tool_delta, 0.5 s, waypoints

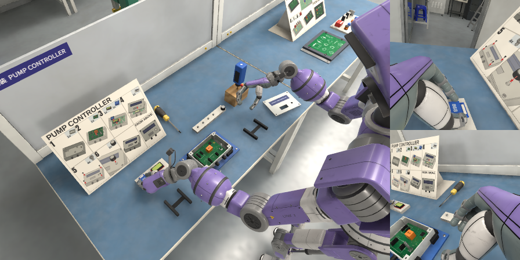R 207 844 764, -35 71 -61, -87 0 50, 40, tips 15 19 124, 21 74 125, 4 74 125, -12 75 122. L -226 972 480, -52 70 49, 69 1 72, 11, tips 16 -29 124, 15 -66 125, 7 -44 68, -10 -41 61. Base. Camera 1006, -1 80 60, 100 2 0

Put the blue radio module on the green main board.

R500500500500500500501t500500500i500500500m500500500r500500500 L522502477500500500489t500496499i500503500m500500500r500500500 B500500500
